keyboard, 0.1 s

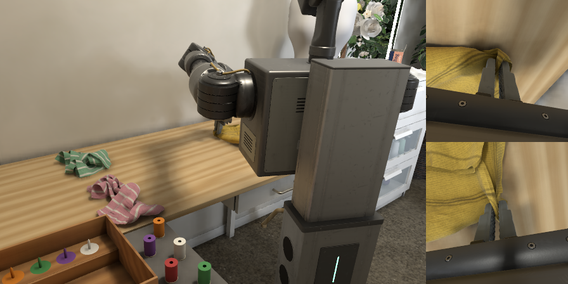R 174 581 1626, -40 89 21, -51 -41 76, 8. L 43 582 1532, -8 94 32, -63 -30 72, 8. Base. Camera 1392, 1 39 92, 100 -4 0

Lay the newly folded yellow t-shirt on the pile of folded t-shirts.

R> a1 w1 z9 L> z9
